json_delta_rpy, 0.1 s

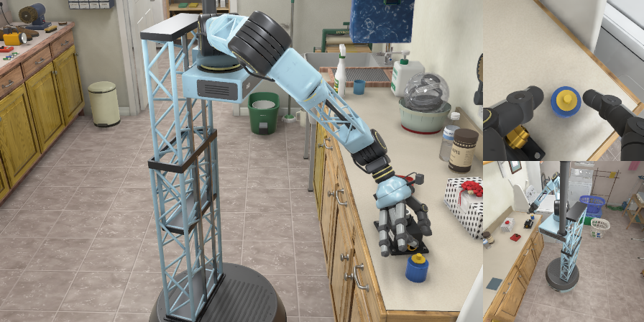R 753 -298 132, 61 -32 -72, -43 -90 4, 48, tips 0 -37 175, 30 124 157, 0 35 178, -30 124 157. Base. Camera 677 -1508 962, -30 83 -47, 94 33 -2

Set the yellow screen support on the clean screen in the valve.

{"arm": {"position": {"x": 0.8, "y": -2.4, "z": -6.8}, "rotation": {"roll": 0.0, "pitch": 0.2, "yaw": -0.5}, "ring": {"ring_x": 0.0, "ring_y": 1.3, "ring_z": -0.1}}}
